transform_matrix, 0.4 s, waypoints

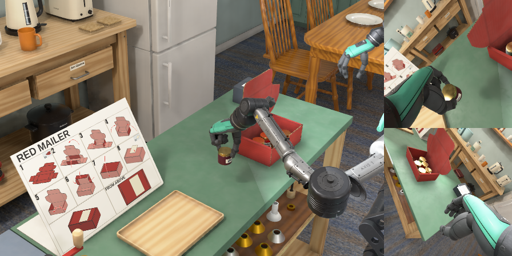R 384 -358 1016, -1 0 -100, 86 50 0, 31, tips 15 24 125, 21 70 125, 4 70 125, -12 70 121, -27 72 109. L 557 288 955, 0 1 -100, -98 19 1, 24, tips 16 -20 124, 16 -73 125, 7 -45 63, -10 -43 56, -22 -42 51. Base. Camera -76 1454 1805, 47 -72 -50, -83 -55 1
right matrix: -0.503 0.864 -0.006 0.384 0.864 0.503 0.002 -0.358 0.005 -0.005 -1.000 1.016; gripper: 0.031; thumb: 0.015 0.024 0.125; index: 0.021 0.070 0.125; middle: 0.004 0.070 0.125; ring: -0.012 0.070 0.121; little: -0.027 0.072 0.109
left matrix: -0.185 -0.983 -0.003 0.557 -0.983 0.185 0.012 0.288 -0.012 0.005 -1.000 0.955; gripper: 0.024; thumb: 0.016 -0.020 0.124; index: 0.016 -0.073 0.125; middle: 0.007 -0.045 0.063; ring: -0.010 -0.043 0.056; little: -0.022 -0.042 0.051
base: 0.000 0.000 0.000

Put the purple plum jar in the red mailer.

right matrix: -0.503 0.864 -0.006 0.384 0.864 0.503 0.002 -0.358 0.005 -0.004 -1.000 1.016
left matrix: -0.590 -0.807 -0.007 0.524 -0.807 0.590 0.007 0.141 -0.001 0.010 -1.000 0.954; gripper: 0.009; thumb: 0.016 -0.038 0.120; index: 0.017 -0.056 0.121
